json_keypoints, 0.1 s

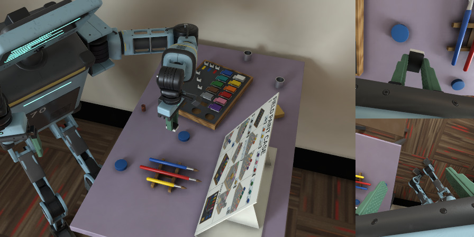R 404 -201 325, 0 0 -100, -52 -85 0, 110. L 433 299 102, -1 0 -100, 32 -95 0, 25. Base. Camera 1124 -297 1060, -52 47 -71, 68 74 -1
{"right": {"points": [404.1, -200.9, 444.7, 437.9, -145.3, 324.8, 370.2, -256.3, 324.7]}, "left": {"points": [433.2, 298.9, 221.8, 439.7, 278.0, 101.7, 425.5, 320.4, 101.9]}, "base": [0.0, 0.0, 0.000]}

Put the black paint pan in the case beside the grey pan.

{"right": {"points": [404.4, -200.6, 444.7, 438.2, -145.1, 324.7, 370.5, -256.1, 324.7]}, "left": {"points": [418.8, 348.9, 222.3, 421.4, 339.3, 102.2, 415.1, 358.7, 102.3]}}
